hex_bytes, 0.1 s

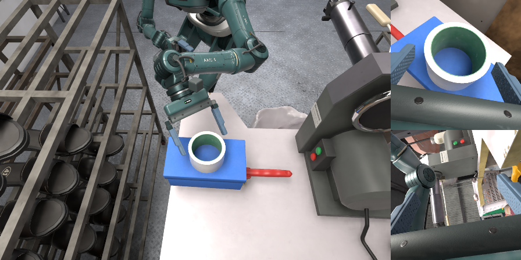R -44 628 731, 67 0 -74, 0 100 0, 110. L -2 509 293, 39 60 -70, -88 2 -47, 110. Camera 730, -4 84 54, 100 4 0

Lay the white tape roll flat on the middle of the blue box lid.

80080080080080080000082680673480080080000F
